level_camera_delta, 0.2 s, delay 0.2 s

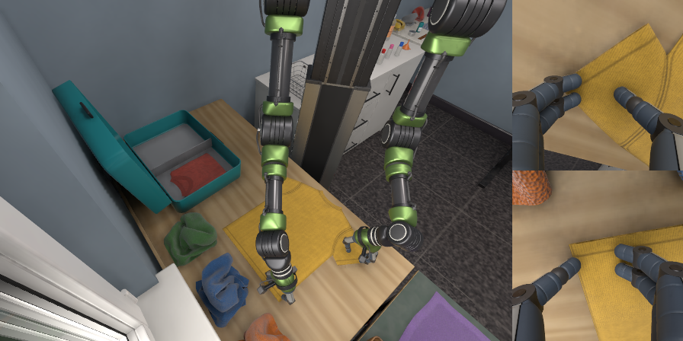R 107 922 259, 0 100 0, -55 0 83, 37, tips 0 -27 145, 12 26 147, -12 26 147. L 394 922 384, 0 100 0, -84 0 55, 35, tips 0 27 146, 12 -25 146, -12 -25 146. Base. Camera 942, 3 77 64, 100 -3 0

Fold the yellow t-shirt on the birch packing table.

R499505502500500500501t500500500i500500500m500500500 L499504501500500500501t500500500i500499501m500500500 B500500500
